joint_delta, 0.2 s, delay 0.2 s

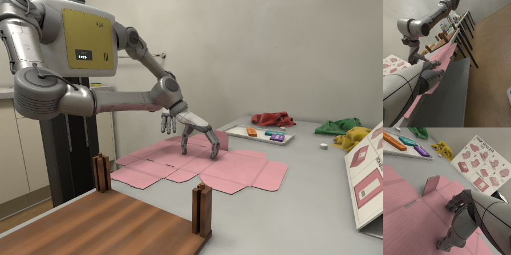R joints 48 26 -71 96 18 -69 68, 636 8 777, 1 0 -100, 96 26 1, 81, tips 11 2 134, 24 100 135, 6 98 134, -11 100 131. L joints 0 58 -51 135 22 -36 13, 377 169 758, 11 -16 -98, -56 81 -20, 40, tips 30 -104 101, 29 -155 104, 4 -166 110, -19 -156 105. Torso joints 722. Base. Camera 980 -608 1037, -50 83 -24, 85 52 1

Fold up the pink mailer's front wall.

R493497495488493511502501t500501500i500500500m501503502r500501500 L310323508468264502505501t500500500i500500500r499500500 T499 B500500500
